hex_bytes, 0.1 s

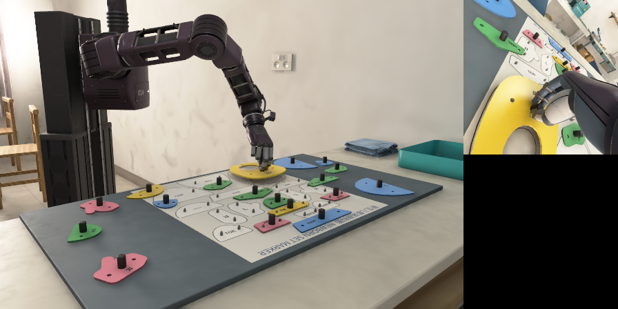R 89 284 1074, -6 100 0, 35 2 -94, 7, tips 13 29 105, 20 48 105, 5 49 106, -8 34 51, -18 34 46. Base. Camera 333, 0 23 97, 100 0 0

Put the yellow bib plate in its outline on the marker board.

8018028148017E97FAFFF800800800800800800800800800800800800800800800800800800
